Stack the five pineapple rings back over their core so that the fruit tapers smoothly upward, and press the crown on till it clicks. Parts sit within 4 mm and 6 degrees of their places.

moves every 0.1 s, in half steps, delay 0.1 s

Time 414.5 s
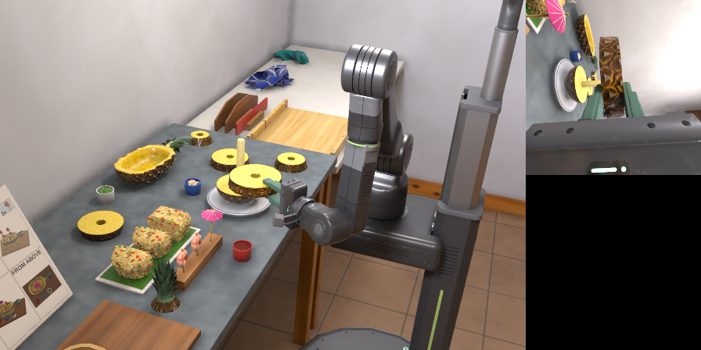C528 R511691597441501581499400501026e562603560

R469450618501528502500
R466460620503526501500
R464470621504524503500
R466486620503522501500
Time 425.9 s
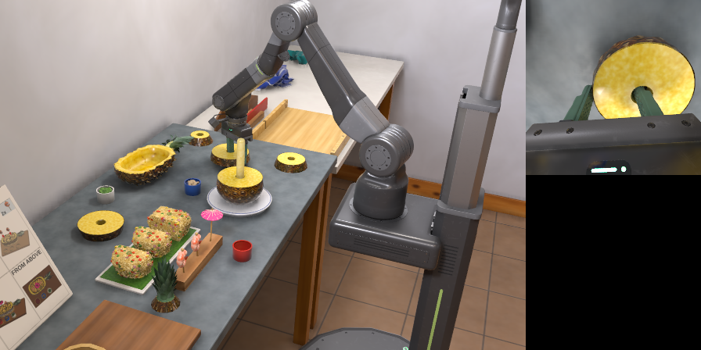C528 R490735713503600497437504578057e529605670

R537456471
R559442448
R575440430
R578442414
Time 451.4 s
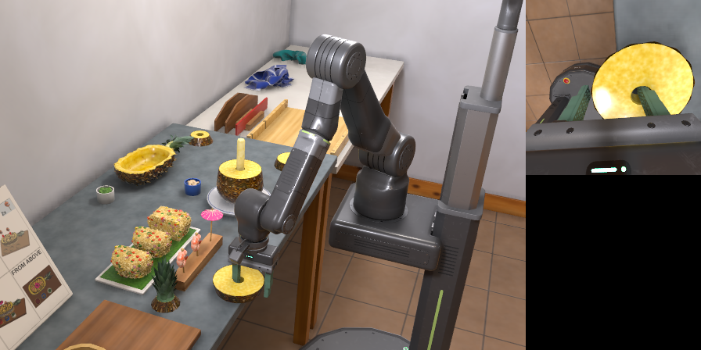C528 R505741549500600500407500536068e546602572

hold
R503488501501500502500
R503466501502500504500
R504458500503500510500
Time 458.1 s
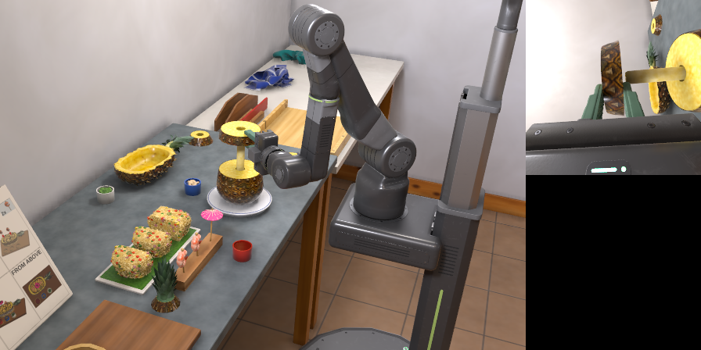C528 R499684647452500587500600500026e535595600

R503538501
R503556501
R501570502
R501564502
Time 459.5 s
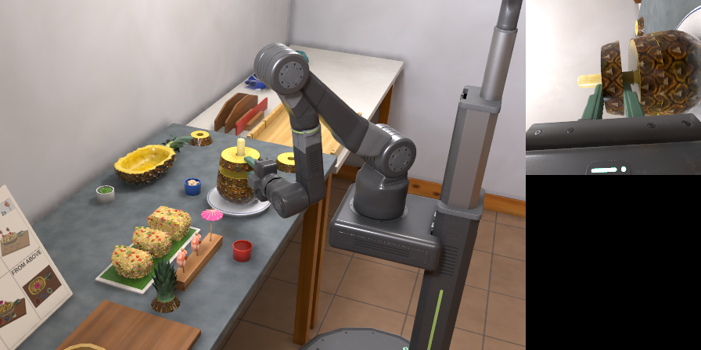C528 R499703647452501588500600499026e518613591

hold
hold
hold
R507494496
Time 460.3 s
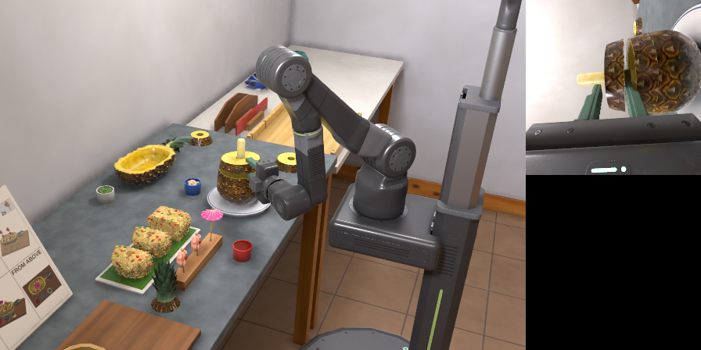C528 R501704644452501587500600499032e520614586

R522502467
R517502476
R508500489
hold
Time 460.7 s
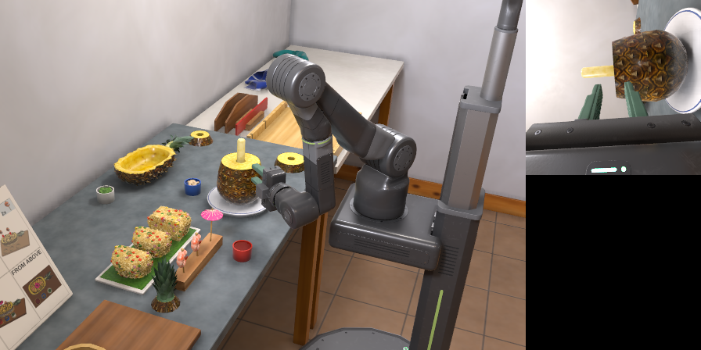C528 R505705636451500587500600500032e526615576

hold
hold
R521494507491512513521
R543490514481526525500
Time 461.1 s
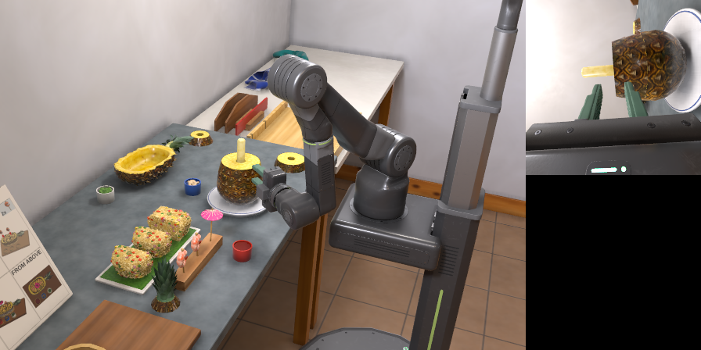C528 R505705636452500588500600500032e526615576

R560492522477536534500
R566500530475542539500
R566504534475546544500
R562504536477546545500
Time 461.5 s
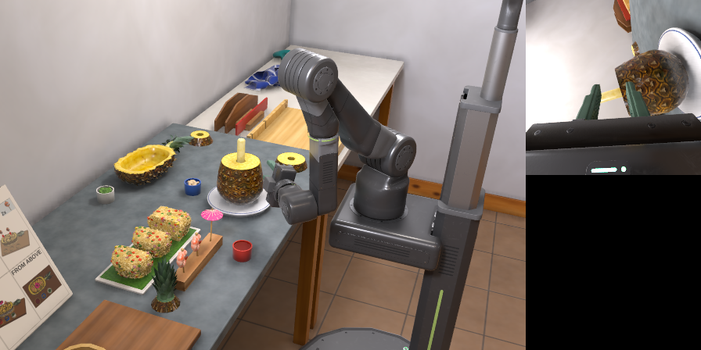C528 R516704640473506596476596487046e532610575

R557506539480546546500
R553506539483548546500
R548506539486550547500
R546506540488550548500
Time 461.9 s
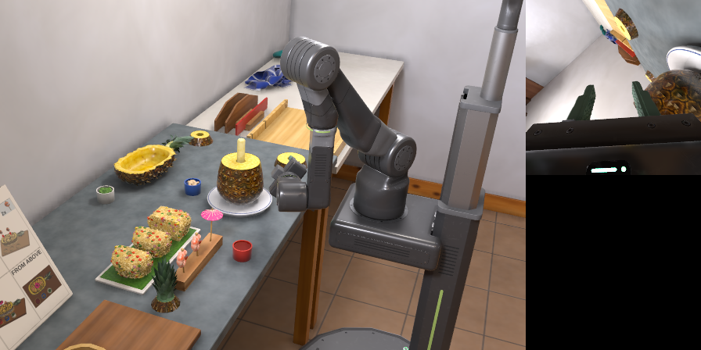C528 R530705649506518598437577490053e532604584

R542508540491550549500
R537508540494550547500
R534508541497550548500
R531506540499552547500
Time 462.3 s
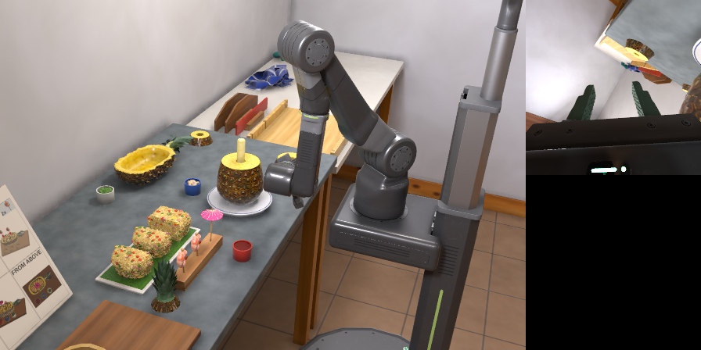C528 R537707656530529591416553511053e530600595

R529508541501552547500
R525508541503554547500
R522508540507554546500
R520508539509556545500
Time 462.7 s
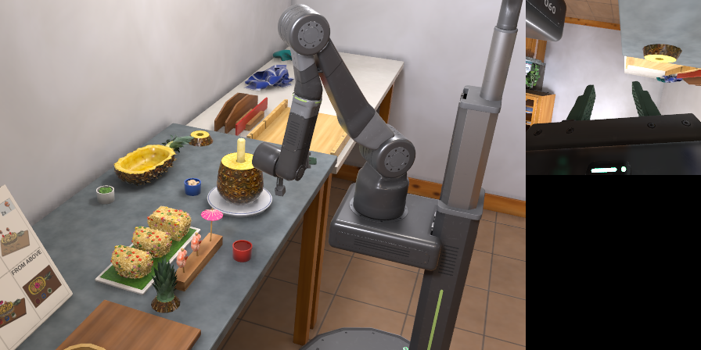C528 R543708664551542575414522546053e530594612

R517510539511556544500
R515510539512558543500
R511510539514560542500
R509510540513560540500
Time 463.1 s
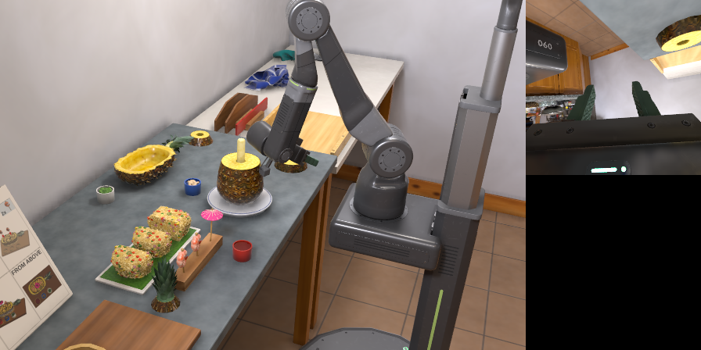C528 R547711673562556555439492578053e534591628

R507512541515560539500
R505512542517562539500
R503512541518564536500
R500512540519566533500
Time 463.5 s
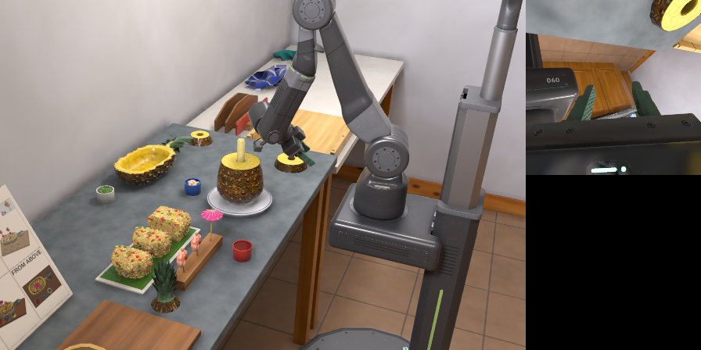C528 R548713682564570532485470594053e539588641

R499514543520566532500
R497516544520568532500
R495516545520568530500
R494516547520568530500
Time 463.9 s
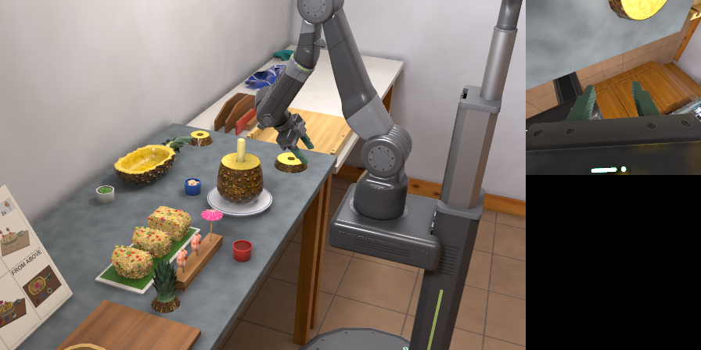C528 R548716691557581513539460583053e544587653

R494518547520570528500
R494520550520572526500
R490522552520572526500
R491524554520574526500
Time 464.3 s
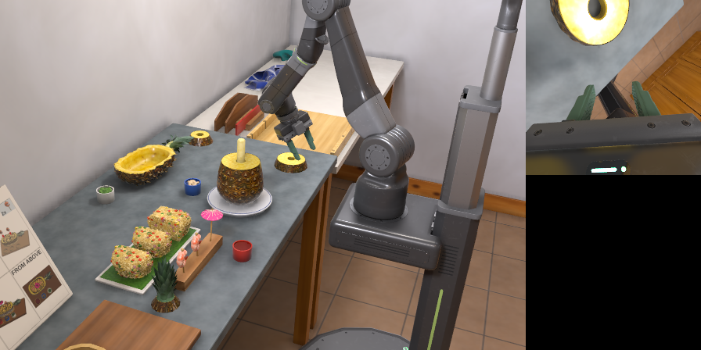C528 R546721703539592498586464537053e549589665

R492528555517574525500
R492530555516572523500
R493530548515564522500
R495526536512552516500
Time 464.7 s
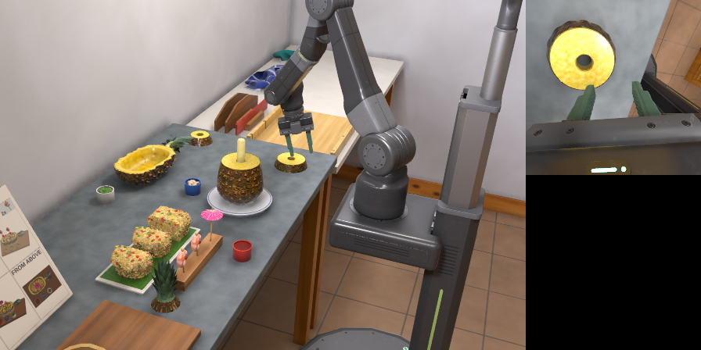C528 R544728715520598494596479483053e552592675

R498514519507530510500
R500504504
hold
hold
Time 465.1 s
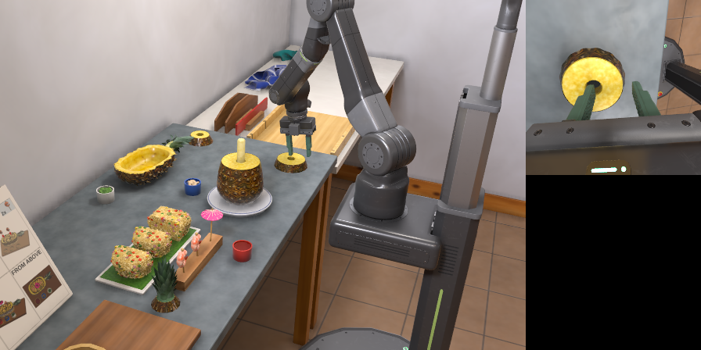C528 R543730719513599495592486464053e552593677

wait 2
R502500495
hold
R500498496
hold
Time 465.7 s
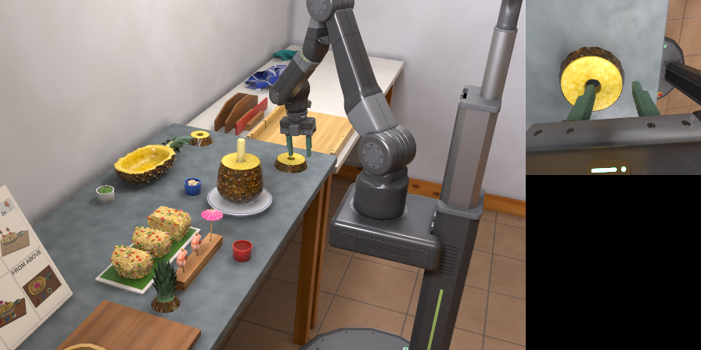C528 R543731718513599495593486465053e552593677

hold
R504512498
R504524498
R504530498
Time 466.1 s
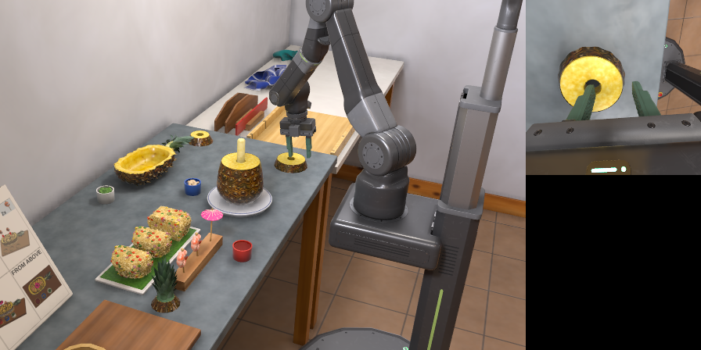C528 R544732718513599495593486465053e552593677

R502530499
R504528498
R503522496
R503512496
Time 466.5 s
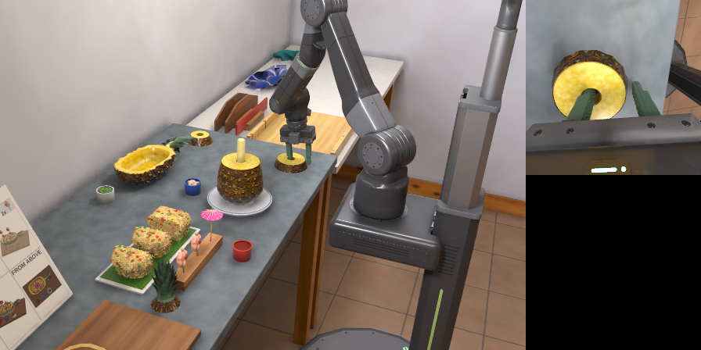C528 R544739718513599495592486465053e549597681

hold
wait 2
R501498497500500500460
R501498497500502500460
R500498500500500500460
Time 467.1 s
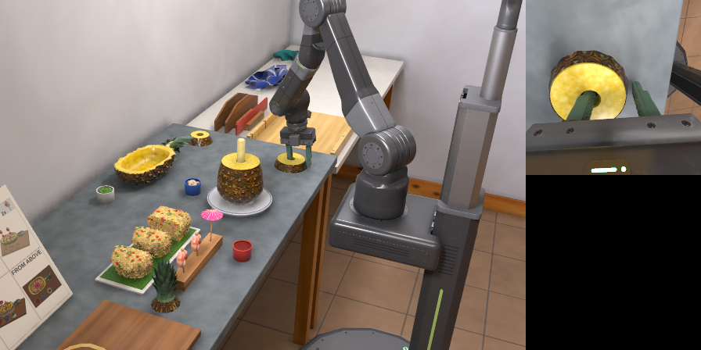C528 R544740718513599495592486465053e548598682

R502500499500500500460
R501500497500500500490
R501500497500500500490
R501492497500500500490
R501480497
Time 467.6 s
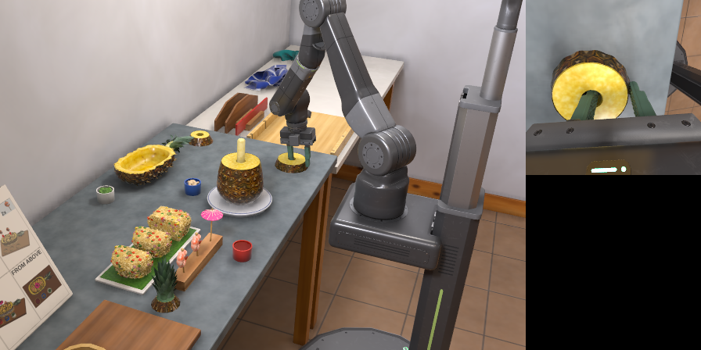C528 R544740718513599495592486464045e548598682

R499472498
R501472497
R502478499
R502488499
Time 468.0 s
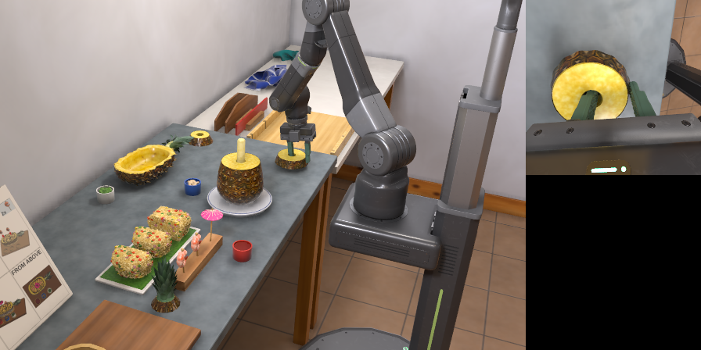C528 R544735718513599494592486465045e550596680

hold
hold
R525494501
R552488506503500501500
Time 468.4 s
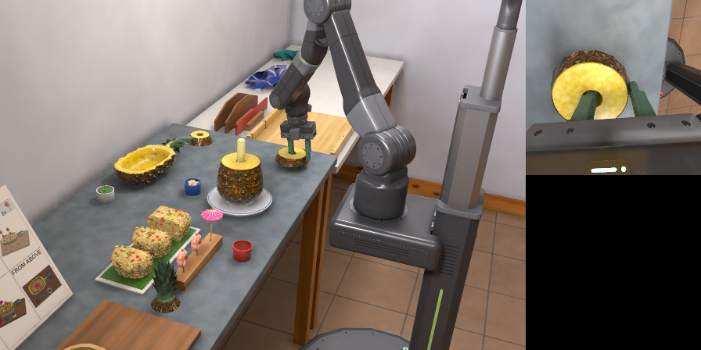C528 R544734718513599494592486465045e551595679

R576484509
R587480513
R578482513
R556486510
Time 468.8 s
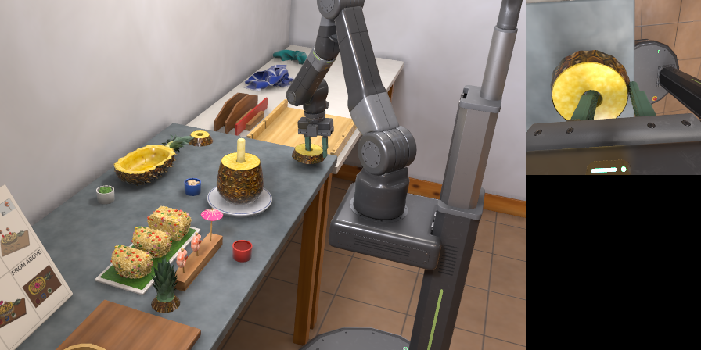C528 R560731721513599495592487464045e560592680

R529492504
hold
R501498497
hold
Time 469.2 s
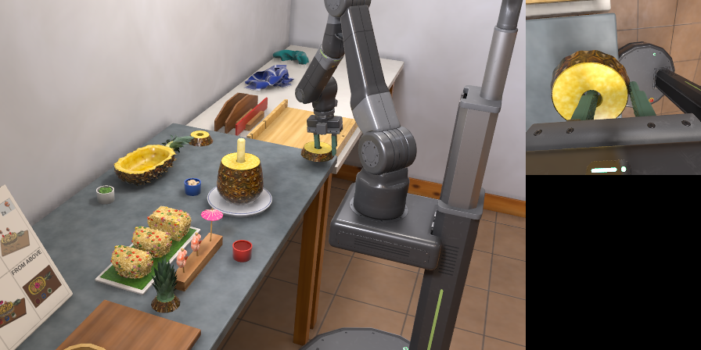C528 R566730722513599495592486464045e564590681

hold
hold
B502504500
B507515500
B514529500
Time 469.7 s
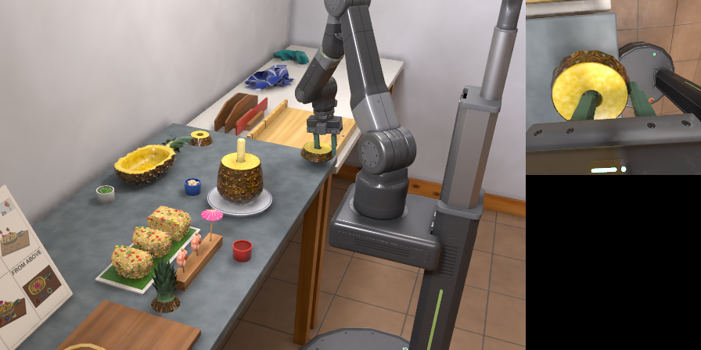C528 R565730721513599495592486464045e564591681

B520540500
B522545500
B521543500
R503498501 B517534500
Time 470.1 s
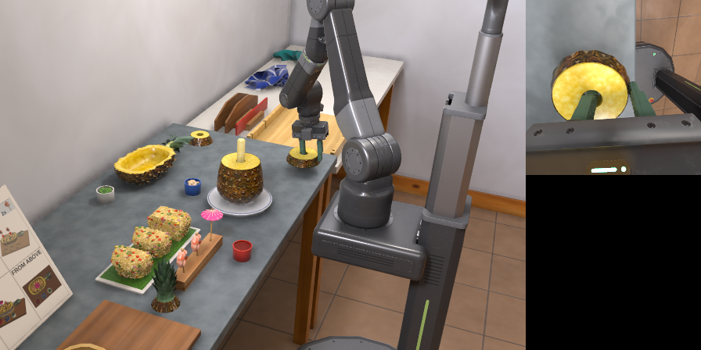C528 R551730708513599496592486464045e551590669

B510520500
hold
hold
hold
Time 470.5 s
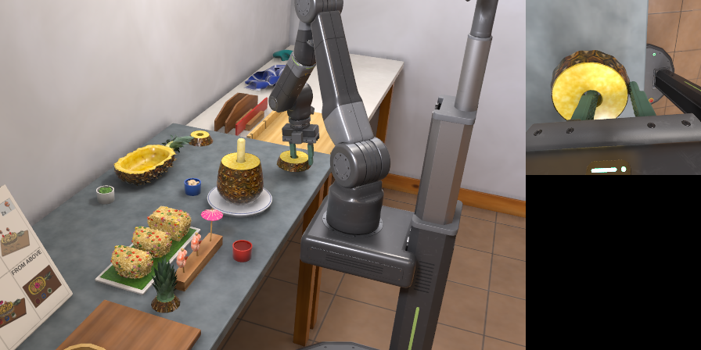C528 R545730703513599495592486464045e544590662

hold
hold
hold
hold
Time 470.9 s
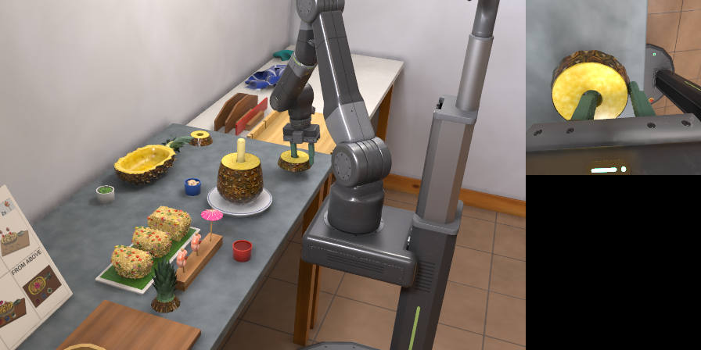C528 R545730703513599495592486464045e544590662

R523506502
R550516506
R573526513
R582528517
R574524515
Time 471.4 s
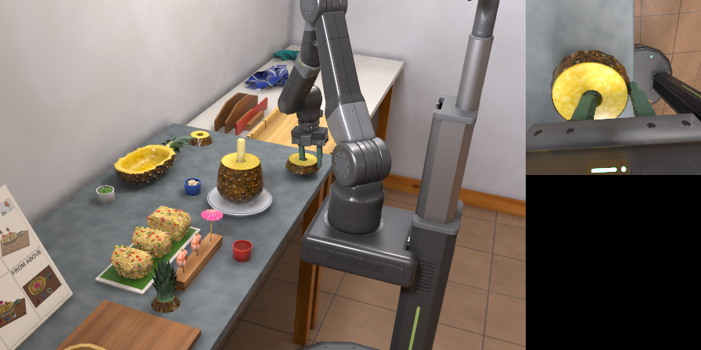C528 R557734705513599495592486464045e550593669

R555518508
R531514500
R513514498500500500500
R504508498
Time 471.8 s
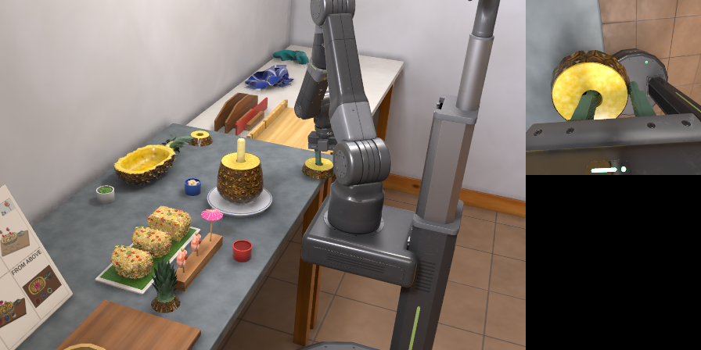C528 R567739706513599495592486464045e553596674

hold
hold
R499500498500500500514
R499500498500500500505
hold
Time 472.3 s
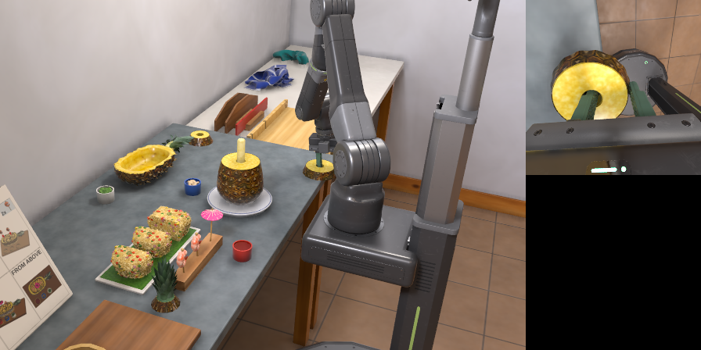C528 R567740707513599495592486464045e553596675

hold
hold
hold
R501496497
R501478497501500502500
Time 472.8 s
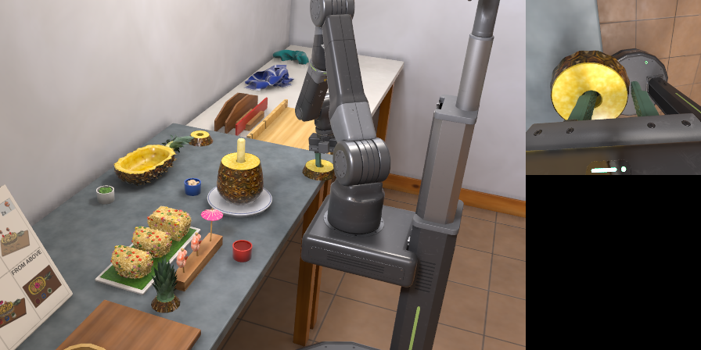C528 R567740707513599495592486464050e553596675

R503460496503500505500
R505460497507500514500
R505474497509500522500
R507490496512500534500
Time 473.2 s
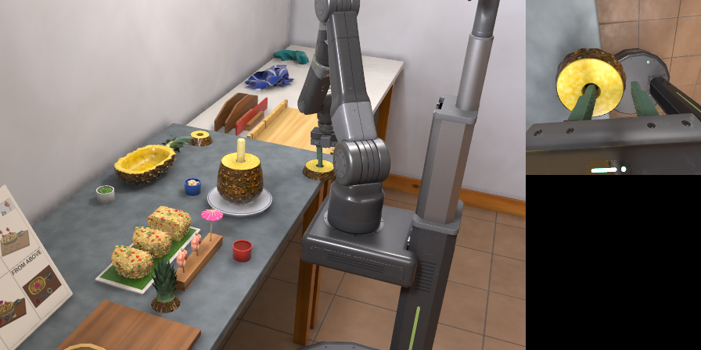C528 R567734706508600497593492464050e557592669

R508502494514500542500
R513508494517500547500
R511508495517500547500
R511508495519500548500
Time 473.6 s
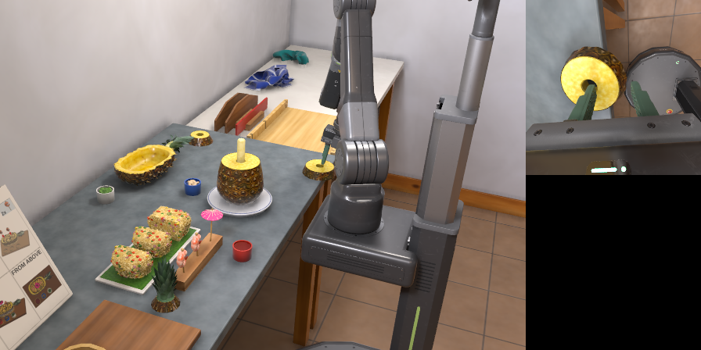C528 R569734706479598508591522465050e569590668

R508508494519500548500
R507508496518500549500
R505508497518498549500
R503508496518498549500
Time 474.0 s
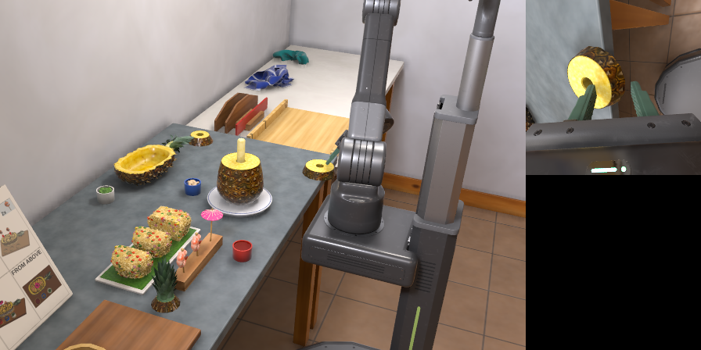C528 R572736705448583521577556470050e589595675

R501506497518500549500
R499506498520500550500
R497506499520500550500
R493506499518500549500
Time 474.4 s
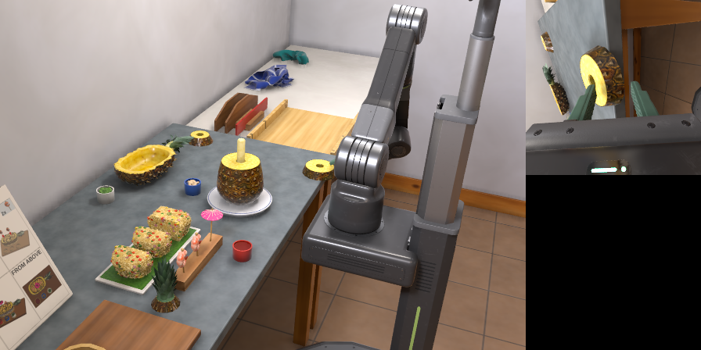C528 R572737705423556530552583480050e610610683

R489504501517500547500
R483502502519500547500
R478500504518500545500
R479500506513500536500
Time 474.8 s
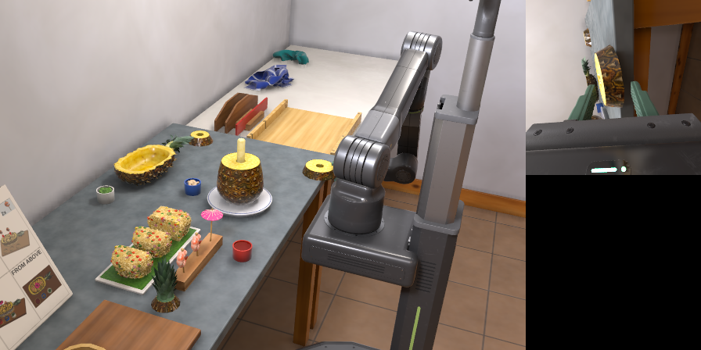C528 R570738706409521536520598493050e624631692

R482498504509500527500
hold
R495500498502500504500
hold
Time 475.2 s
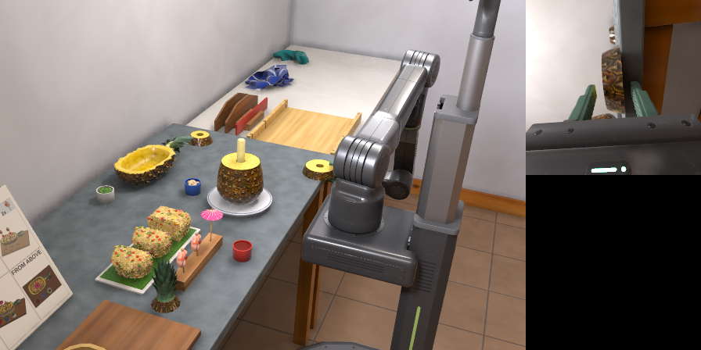C528 R567738707407500536500600500050e626644697

hold
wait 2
R498500501
R496500502
hold
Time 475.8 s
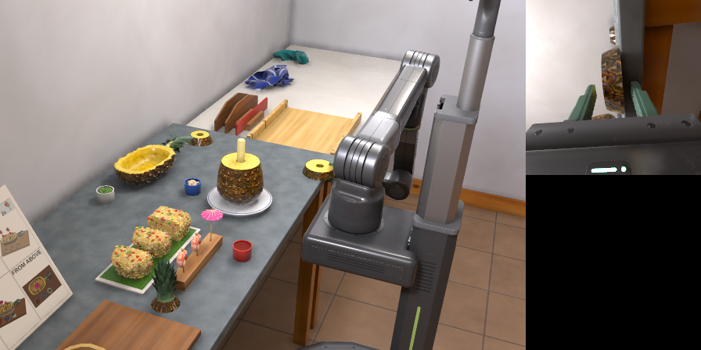C528 R567738707407500536500600500050e626644697

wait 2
R497498499500500500460
R497498499500500500460
R499500498500500500460
R499500498500500500460
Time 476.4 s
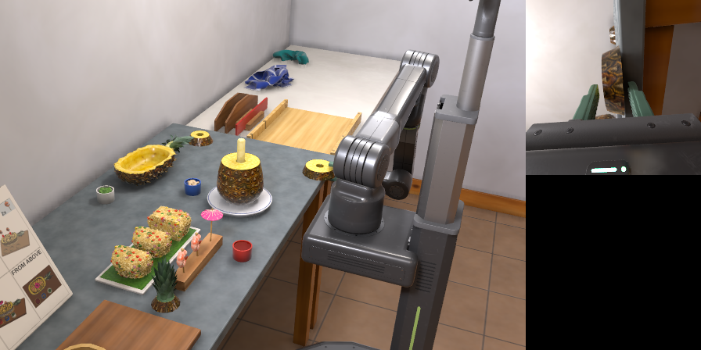C528 R567738707407500536500600500031e625644697

hold
hold
R494492496
R489476492
R475454481500498500500
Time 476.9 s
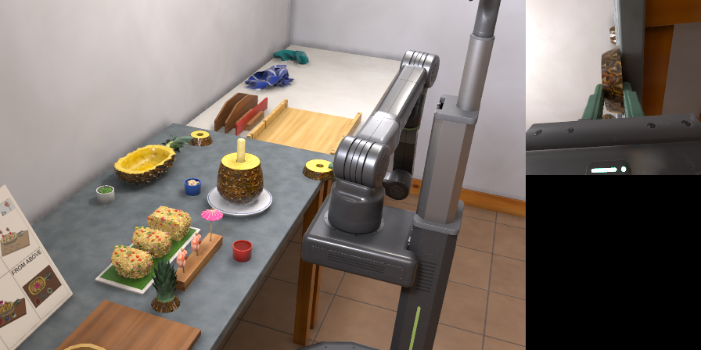C528 R567738707407500536500600500026e625644697

R455436469501494502500
R437422458501486502500
R428412449501476502500
R422406442501466502500
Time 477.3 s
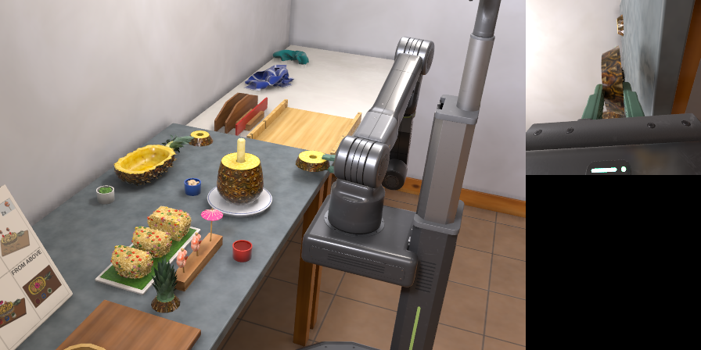C528 R558725701405500532500600500026e618631695

R422406441501458502500
R422406441501454502500
R422408441500454500500
R419410440500452500500
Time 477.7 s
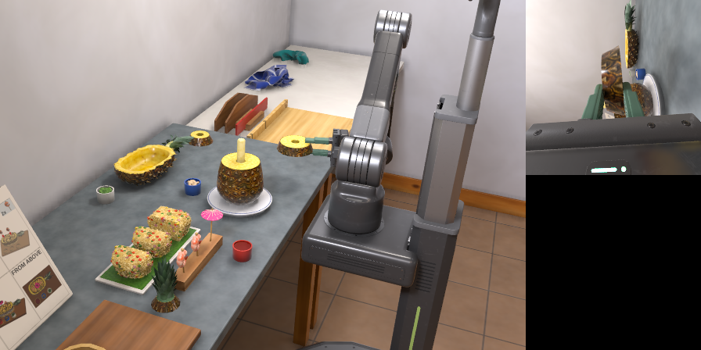C528 R542706689400500504500600500026e597611689

R418414438501452502500
R414422435501452502500
R412430434501452502500
R408446432499454503500
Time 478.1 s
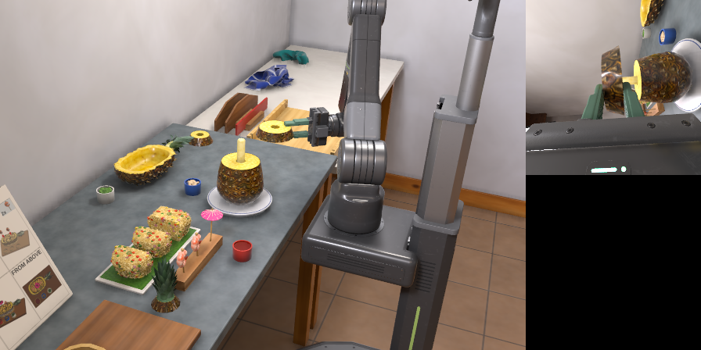C528 R522686675406501465501600501026e570592672

R407468430498458501500
R419492440498468501500
R440510456501478502500
R467516474501488502500
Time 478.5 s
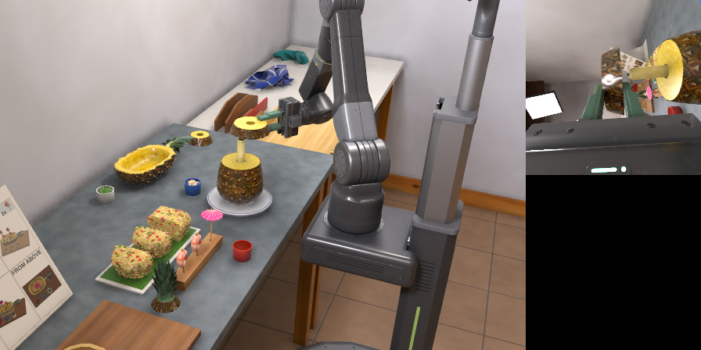C528 R503681661420501440500600500026e554591667

R488510488
hold
R502498499
hold
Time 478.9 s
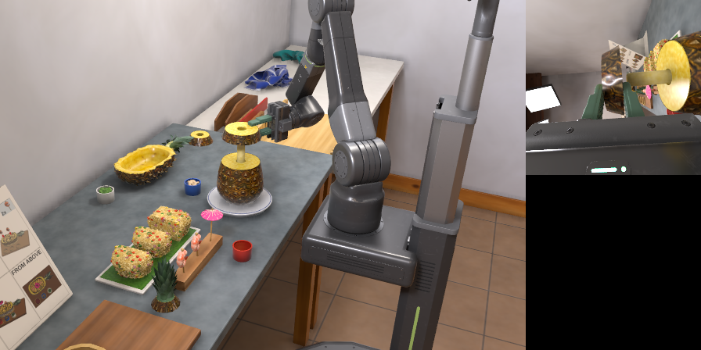C528 R500682659422501437500600501026e552592668

R500506500498500501500
R500518500
R498530501
R500540500
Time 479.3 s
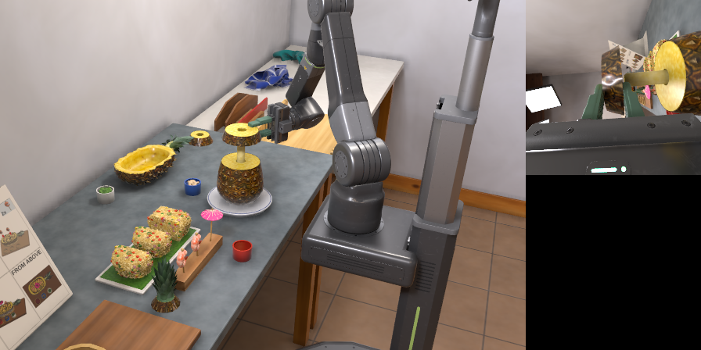C528 R500684660422500437500600500026e551594670

R501548497
R501550497
R499538498
R501518497
